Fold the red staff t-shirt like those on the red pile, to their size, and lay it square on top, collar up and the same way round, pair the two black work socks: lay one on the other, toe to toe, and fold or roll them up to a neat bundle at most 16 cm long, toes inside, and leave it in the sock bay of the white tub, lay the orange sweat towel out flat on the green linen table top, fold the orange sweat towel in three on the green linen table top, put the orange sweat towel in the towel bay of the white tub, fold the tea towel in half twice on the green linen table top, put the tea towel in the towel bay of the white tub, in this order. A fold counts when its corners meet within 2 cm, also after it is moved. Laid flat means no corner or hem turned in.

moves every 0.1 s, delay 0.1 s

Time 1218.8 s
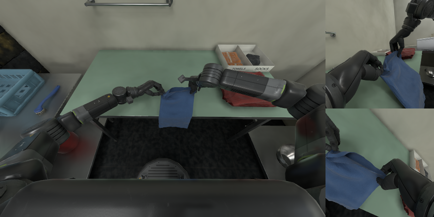C557 R537620358501600497497503600000t515546621i520558626m504555625r487551622l472553609e607566296 L494623358579561501453562437000t516453622i521441626m504447625r487449621l473447610e393598286 E500554

R501504521502500500500 L500504522
R500503521502500500500 L500504522
R500502522502500500500 L500503522500499500500
R500501522502500500500 L500502522
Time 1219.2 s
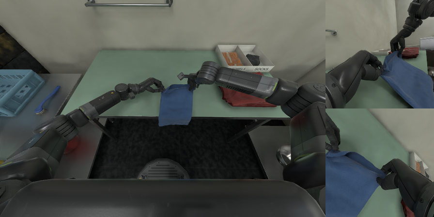C557 R537623365501600499497501600000t515546621i520558626m504555625r487551622l472553609e604567298 L494625366579561502454562436000t516453622i521441626m504447625r487449621l473447610e399599290 E500554

R500501522 L499500522
R500500522 L500500522501499501500
R500500522 L500499522501498501500
R501499521 L500500521
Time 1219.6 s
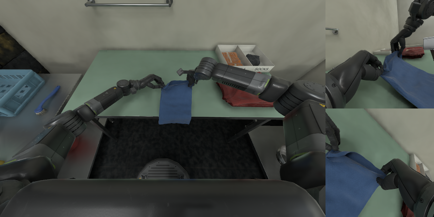C557 R537624374501600500497500600000t515546621i520558626m504555625r487551622l472553609e600568301 L494626374579561502454562436000t516453622i521441626m504447625r487449621l473447610e405599295 E500554

R501499519e490497508 L499499519
R500499514 L500499514
R500499509 L500499509
hold
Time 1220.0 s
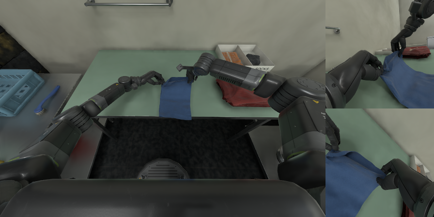C557 R537624382501600500497500600000t515546621i520558626m504555625r487551622l472553609e596567304 L495626382579562504455561435000t516453622i521441626m504447625r487449621l473447610e411598299 E500554

hold
hold
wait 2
R500497498 L499497498
R500495495501500500500 L499495496500501500500
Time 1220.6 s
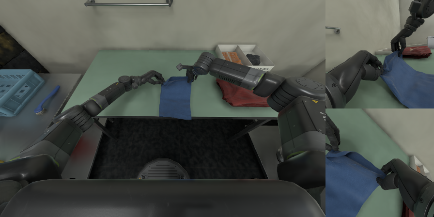C557 R537623383501600501497499600000t515546621i520558626m504555625r487551622l472553609e596567304 L495626383579562504455562435000t516453622i521441626m504447625r487449621l473447610e412597299 E500554

R500491491 L499491493501502501500
R500489487502500500500 L500489490502503502500
R500487484502500500500 L500487487503503502500
R500487482503500500500 L500487484503504502500
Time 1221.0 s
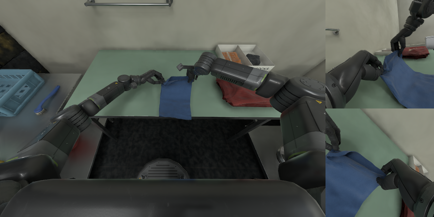C557 R537622381501600502496498600000t515546621i520558626m504555625r487551622l472553609e598566303 L495624381578562503453562436000t516453622i521441626m504447625r487449621l473447610e409596299 E500554

R499488481503500500500 L499488484503505502500
R499489480503500500500 L500489484504505503500
R500489480503500500500 L500490483505506504500
R500490479504500501500 L500490482505507504500
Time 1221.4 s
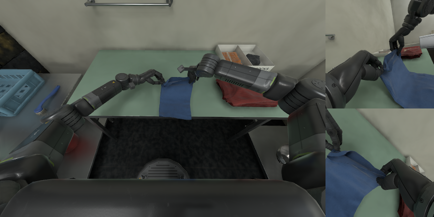C557 R537617374501600506496494600000t515546621i520558626m504555625r487551622l472553609e602565300 L494620375576565501448563443000t516453622i521441626m504447625r487449621l473447610e404594298 E500554

R500491479505500501500e511497491 L499492482505508504500
R500492478505500500500 L500494481505508504500
R500494478505500500500 L500498481505508504500
R500498478506500500500 L500501482505508504500
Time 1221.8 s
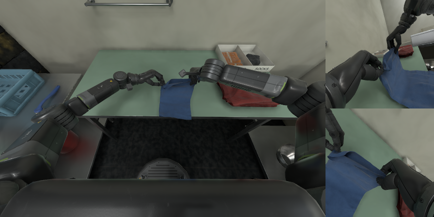C557 R537613366500599512497488599000t515546621i520558626m504555625r487551622l472553609e607564296 L494617369572569499439563452000t516453622i521441626m504447625r487449621l473447610e400591297 E500554

R500503478507500500500 L499505483505508503500
R500507479508500500500 L500507483505508503500
R500510479509500500500 L500509483504507503500
R499511479509500501500 L500509483504507503500
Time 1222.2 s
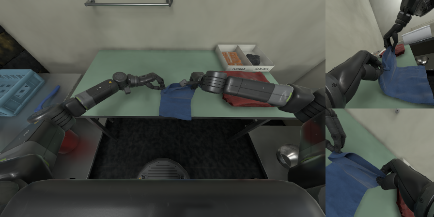C557 R537614359500598520497480598000t515546621i520558626m504555625r487551622l472553609e611567292 L494618363569572496432563462000t516453622i521441626m504447625r487449621l473447610e399591296 E500554

R500512480509500501500 L499509483504507503500
R500513480509500500500 L500509483505507502500
R500513481509500500500e503511491 L500510484505507502500
R499513482508500500500 L500510485505507502500
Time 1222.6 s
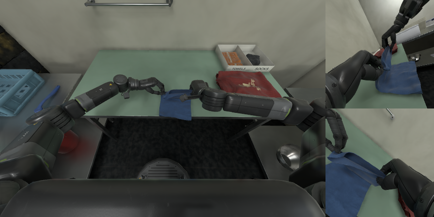C557 R537618352499595532497468595000t515546621i520558626m504555625r487551622l472553609e613573288 L494622357566575494427562472000t516453622i521441626m504447625r487449621l473447610e398592295 E500554

R499513483508500500500 L499510485505507503500
R500514483508500500500 L500511485505507503500
R500514483508500501500 L500511486504506503500
R500513485507500501500 L500510488504506502500
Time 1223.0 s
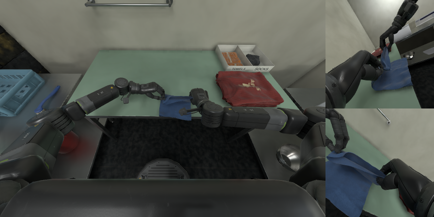C557 R536624346499590543497457590000t515546621i520558626m504555625r487551622l472553609e614578285 L494628350563578493422561485000t516453622i520441626m504447625r487449621l473447610e397593294 E500554

R500510489505500500500 L500507491503504501500
R500506493503500500500 L499505494502503501500
R499502497502500500500
hold
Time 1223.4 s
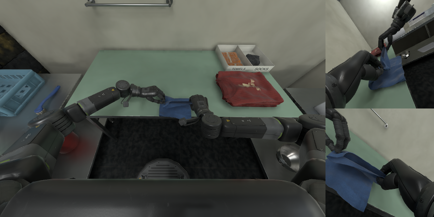C557 R536629342499587550497450587000t515546621i520558626m504554625r487551622l472553609e614582282 L494631347561579493420560492000t516453622i520441626m504447625r487449621l473447610e397594294 E500554

hold
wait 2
R500500498501500500500 L500499499
R500501497503500500500 L500500498501501500500
R501504495506499500500 L500502496
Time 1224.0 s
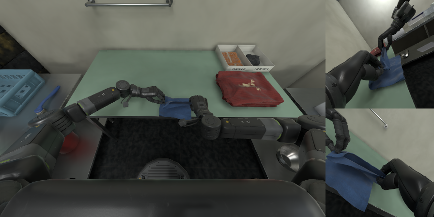C557 R536629341499586551497449586000t515546621i520558626m504554625r487551622l472553609e614583282 L494631347560580493420560492000t516453622i520441626m504447625r487449621l473447610e398594294 E500554

R500505494508498501500 L500503495502501500500
R500506492510498501500 L499504494502502501500
R500506492511498501500 L499505493502502501500
R500507491512498501500e500509493 L499506493502502501500
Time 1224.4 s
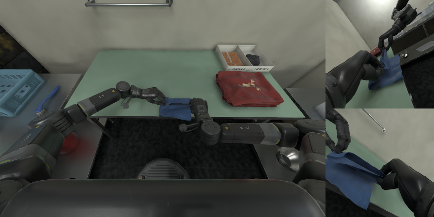C557 R536631340497581559496441581000t515546621i520558626m504554625r487551622l472553609e615586279 L494633346560580493420560495000t516453622i520441626m504447625r487449621l473447610e397595293 E500554

R500507492512497501500 L499506493502502500500
R499507492512497501500 L499505493502502500500
R500508491511497501500 L499505493502502501500
R500507491511498501500 L500504493502502501500
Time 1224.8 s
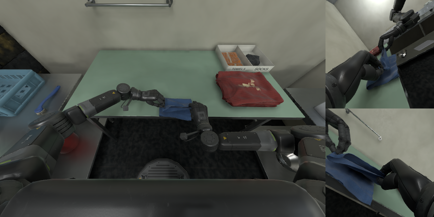C557 R536634337494571571494429570000t515546621i520558626m504554625r487551622l472553609e614590276 L494635343559580494419559499000t516453622i520441626m504447625r487449621l473447610e397596292 E500554

R500507492511498501500 L499505494502502501500
R499508492512498501500 L499505493502503501500
R499508492512497502500 L499505493503503501500
R500507492511497502500 L500505493
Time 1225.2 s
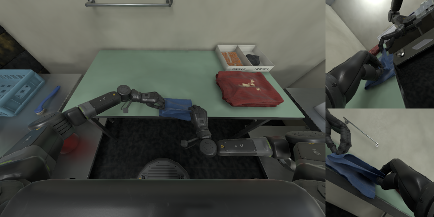C557 R536636335491559580493419559000t515546621i520558626m504554625r487551622l472553609e613594274 L494638341558581494419558502000t516453622i520441626m504447625r487449621l473447610e397596292 E500554

R500506493509498501500 L499504494502502500500
R500504494507499501500 L499503496502502500500
R499502496505499501500 L499501498
R500500498 L500500499
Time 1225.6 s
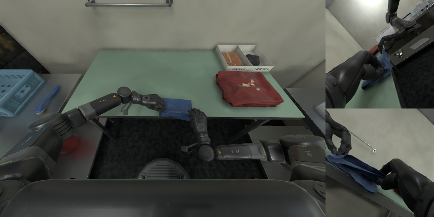C557 R536639333487548587493413548000t515546621i520558626m504554625r487551622l472553609e611598272 L494640339557582495419558507000t516453622i520441626m504447625r487449621l473447610e397597291 E500554

hold
hold
hold
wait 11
R500498500499500500500 L500498501
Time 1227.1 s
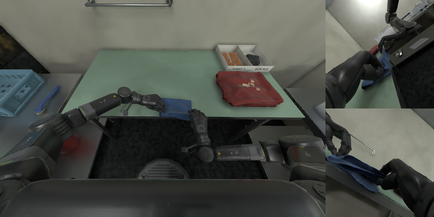C557 R536639332486546588494411546000t515546621i520558626m504554625r487551622l472553609e611598272 L494640339557582495419557507000t516453622i520441626m504447625r487449621l473447610e397597291 E500554

R500496502496501499500e502495504 L500496502499499500500
R500492505492502499500 L500491506497497500500
R500489508489502498500 L500488509495495499500
R500486510486502498500 L500485512494494498500
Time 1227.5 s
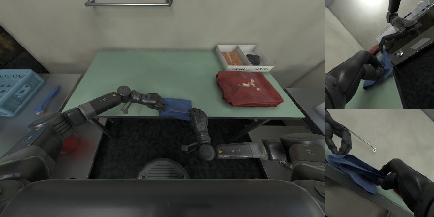C557 R536638333488551585494414550000t515546621i520558626m504554625r487551622l472553609e612596273 L494638340557582495418558505000t516453622i520441626m504447625r487449621l473447610e397596291 E500554

R500485512485503498500 L500485512494494498500
R500484513484503498500 L500484513494493499500
R500483514484503498500 L500485514494493499500
R500482516483503498500e502480514 L500485514494493498500
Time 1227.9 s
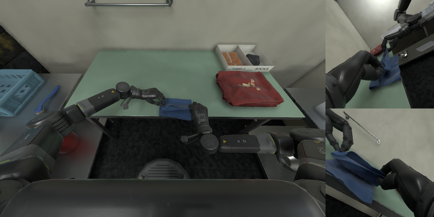C557 R536633337492567574494426567000t515546621i520558626m504554625r487551622l472553609e615591275 L494633344560580493420559494000t516453622i520441626m504447625r487449621l473447610e397594293 E500554

R500483517483503498500e500479517 L500484514495493497500
R500481518484503498500e499478517 L499483515495493497500
R500480519485502499500e499477516 L499483515495493497500
R499478520485501499500 L499483515495492497500
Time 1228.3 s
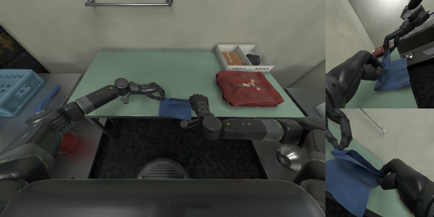C557 R537627343497582558495442581000t515546621i520558626m504555625r487551622l472553609e615583280 L494627350563578493423561482000t516453622i520441626m504447625r487449621l473447610e397592294 E500554

R500478522485501499500 L499484514495492497500
R500477523485502499500 L499485515495493497500
R500480524485502499500 L499489516495493497500
R500485525485501499500 L499493516495493496500
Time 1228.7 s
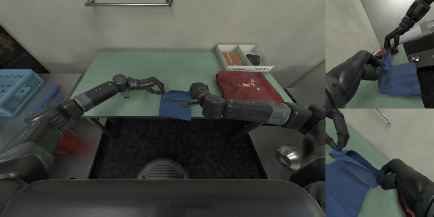C557 R537619352499592538496462592000t515546621i520558626m504555625r487551622l472553609e614574287 L494620357567574494428562469000t516453622i521441626m504447625r487449621l473447610e397591295 E500554

R500490526486501500500 L499495516495492496500
R500495526488501500500 L500498517495492496500
R500498527490501500500e487489516 L500499518494491496500
R500500527492500500500 L499501519494491496500
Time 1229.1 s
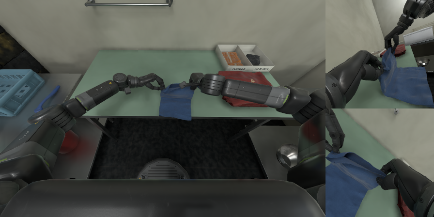C557 R537616361500597523497477597000t515546621i520558626m504555625r487551622l472553609e610568293 L494619363571571495434563459000t516453622i521441626m504447625r487449621l473447610e399591296 E500554

R500501528493500500500t503520490 L499501520494491496500
R499502528493500499500 L499502520495492496500
R499503528493500499500 L500503519495492496500
R500506527493500500500r500499500 L499505517496492496500
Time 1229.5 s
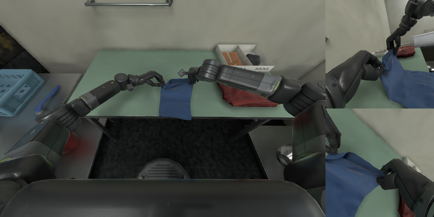C557 R537617373501599511497489599000t515547621i520558626m504555625r487551622l472553609e604565298 L494620372575566498444562445000t516453622i521441626m504447625r487449621l473447610e402593297 E500554

R500510525494500500500 L500507516497493496500
R500513523495500500500 L499510515497494497500
R499513522496500500500 L500512514497495498500
R500510522497500500500e481501512 L500510514498495498500
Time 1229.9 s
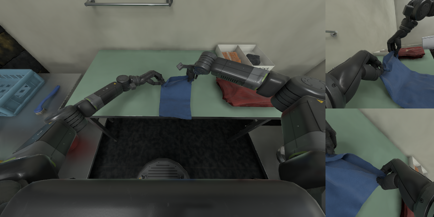C557 R536621382501600502497498600000t515547621i520558626m504555625r487550622l472553609e598566304 L494623378578562502452562438000t516453622i521441626m504447624r487449621l473447610e407596298 E500554

R500506521e483499510 L500507514
R500502516 L500503511
R499501510 L500500507
R499500504 L500499503
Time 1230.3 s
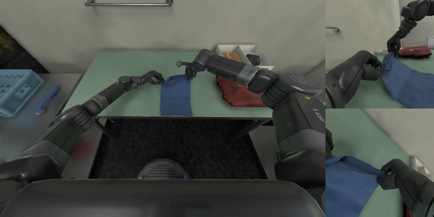C557 R536624390501600500497500600000t515547621i520558626m504555625r487550622l472553609e591566307 L495626384579561504455562435000t516453622i521441626m504447624r487449621l473447610e412597299 E500554

R500499501
hold
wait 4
R500497497 L500497497
R500494494501500500500 L500495495500501501500
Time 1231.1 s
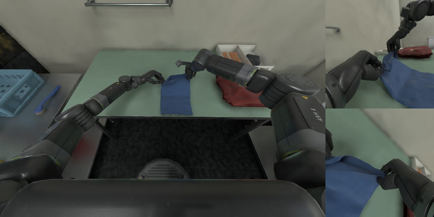C557 R536624391501600500497500600000t515547621i520558626m504555625r487550622l472553609e590567308 L495626384579561504455562435000t516453622i521441626m504447624r487449621l473447610e413597300 E500554

R501490489502500500500 L500492491501502501500
R501487485502500500500 L500488489502503502500
R501486481503500500500 L501486486502503502500
R501485479503500500500 L500485485502503502500
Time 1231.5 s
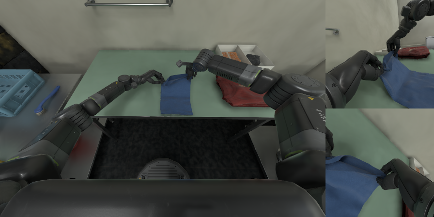C557 R536622388501600502497498600000t515547621i520558626m504555625r487550622l472553609e594566306 L495624382578562503453562437000t516453622i521441626m504447624r487449621l473447610e410596300 E500554

R500486478503500500500 L501486484503505503500e489496497
R500486477504500500500 L500487485505507504500e491495499
R500487476505500500500 L500489485506508504500
R501488475505500500500 L500490485507509505500
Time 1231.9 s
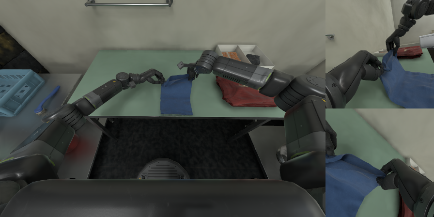C557 R537617381501600506497494600000t515547621i520558626m504555625r487550622l472553609e600564302 L495620377576565501448562442000t516453622i521441626m504447624r487449621l473447610e405594299 E500554

R500491475506500500500e514497489 L501493483507510505500
R500495475507500500500 L500497483506509505500
R500502475508500500500 L499502482505509504500
R501508475509500500500 L499506482505508503500
